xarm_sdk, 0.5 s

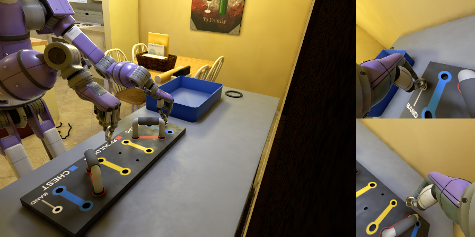R 597 -91 210, 0 0 -100, 98 19 0, 0, tips 15 38 123, 16 55 125, 6 45 63, -10 43 56. L 559 299 77, 2 5 -100, -56 -82 -5, 0, tips 16 -35 124, 17 -52 125, 7 -45 63, -10 -42 57. Base. Camera 1025 -503 545, -40 79 -46, 88 47 6
right.set_servo_cartesian([597.5, -90.9, 209.6, 179.8, 0.3, 100.7])
right.set_gripper_position(0)
right.move_thumb(15.0, 37.9, 123.3)
right.move_index(16.3, 54.7, 125.0)
right.move_middle(6.5, 45.3, 62.7)
right.move_ring(-10.1, 42.9, 55.8)
left.set_servo_cartesian([558.8, 299.0, 76.7, -176.9, 0.9, -34.4])
left.set_gripper_position(0)
left.move_thumb(15.7, -35.3, 124.1)
left.move_index(16.5, -52.5, 125.2)
left.move_middle(6.6, -45.0, 63.4)
left.move_ring(-10.0, -42.3, 56.8)
base.move(0.0, 0.0, 0.0)

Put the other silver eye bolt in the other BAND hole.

right.set_servo_cartesian([576.4, -212.7, 204.0, 180.0, 0.0, 110.8])
right.move_thumb(16.2, 46.6, 120.4)
right.move_index(17.8, 46.0, 121.8)
right.move_middle(6.4, 45.4, 62.6)
right.move_ring(-10.1, 43.0, 55.8)
left.set_servo_cartesian([558.8, 299.1, 77.0, -176.9, 0.9, -34.4])
left.set_gripper_position(2)
left.move_thumb(15.8, -41.9, 122.1)
left.move_index(17.0, -47.0, 123.3)
left.move_middle(6.6, -44.9, 64.5)
left.move_ring(-10.0, -42.2, 57.0)
